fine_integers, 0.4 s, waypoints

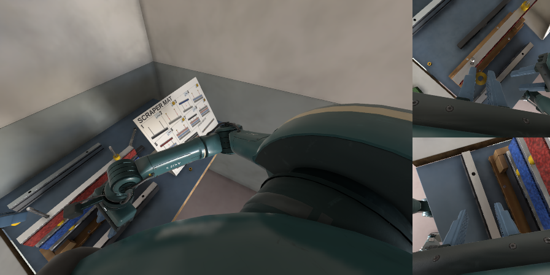R 369 79 125, 11 53 -84, 96 16 22, 46. L 446 193 254, 39 -33 -86, -64 -77 1, 19. Base. Camera 90 -54 605, 53 -46 -71, -66 -75 0
36907,7877,12462,-17452,-21802,-7253,4576,44577,19322,25355,26946,-9686,7334,1855,0,0,0

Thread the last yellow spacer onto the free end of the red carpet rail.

36069,13797,8426,-15619,-22951,-7379,4576,45887,20851,24712,26964,-9686,7300,1368,0,-20,-2
